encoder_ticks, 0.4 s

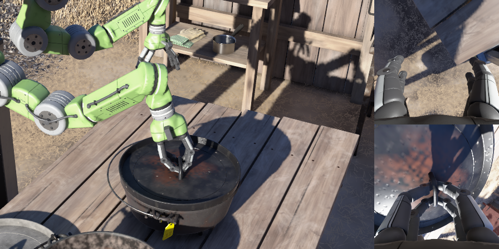R joints -5 39 21 67 132 136 108, 702 -127 161, 34 8 -94, 83 45 34, 0, tips 18 -8 146, 18 1 144, -18 2 145, -18 -7 147. L joints 53 -26 89 52 121 149 122, 327 506 72, 4 1 -100, -57 -82 -3, 126, tips 18 74 147, 18 -74 147, -18 -74 147, -18 74 147. Torso joints 599. Camera 1205 -1366 1091, -32 79 -52, 91 40 5
1987,2495,2284,2816,3544,3598,3276,0,18,-8,146,18,1,144,-18,2,145,-18,-7,147,2649,1754,3057,2640,3425,3742,3438,126,18,74,147,18,-74,147,-18,-74,147,-18,74,147,599

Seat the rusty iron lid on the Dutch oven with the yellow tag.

1986,2498,2277,2811,3548,3589,3282,0,19,0,141,18,-6,139,-18,-6,139,-18,6,139,2648,1755,3056,2639,3425,3742,3439,126,18,74,147,18,-74,147,-18,-74,147,-18,74,147,599
